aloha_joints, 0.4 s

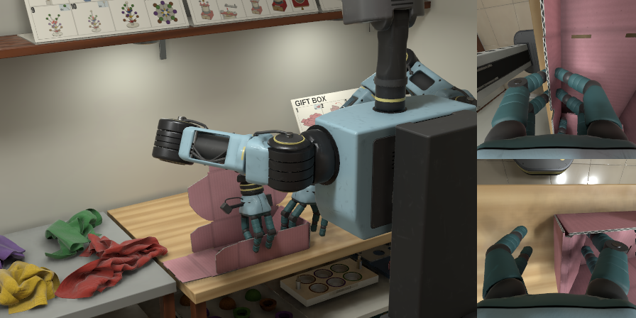R joints 108 19 -134 105 -76 39 164, 415 -44 41, 0 18 -98, 2 98 18, 85, tips 19 -51 133, 19 50 133, -19 50 133, -19 -49 133. L joints 93 31 -116 101 -78 72 61, 389 108 50, -24 1 -97, 97 -7 -24, 0, tips 19 3 128, 19 -9 131, -19 -7 131, -19 5 129. Torso joints 739. Base. Camera -972 952 827, 82 -47 -32, -51 -86 -3
[1.629, 0.542, -2.021, 1.760, -1.362, 1.252, 1.056, 0.00, 0.019, 0.003, 0.128, 0.019, -0.009, 0.131, -0.019, -0.007, 0.131, -0.019, 0.005, 0.129, 1.890, 0.326, -2.345, 1.833, -1.324, 0.689, 2.860, 0.76, 0.019, -0.051, 0.133, 0.019, 0.050, 0.133, -0.019, 0.050, 0.133, -0.019, -0.049, 0.133, 0.739, 0.000, 0.000, 0.000]

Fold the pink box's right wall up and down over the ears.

[1.618, 0.530, -2.030, 1.750, -1.375, 1.244, 1.056, 0.00, 0.019, -0.017, 0.115, 0.019, 0.030, 0.102, -0.019, 0.029, 0.102, -0.019, -0.029, 0.103, 1.877, 0.306, -2.341, 1.814, -1.323, 0.690, 2.865, 0.69, 0.019, -0.049, 0.133, 0.019, 0.045, 0.133, -0.019, 0.045, 0.133, -0.019, -0.046, 0.133, 0.738, 0.000, 0.000, 0.000]
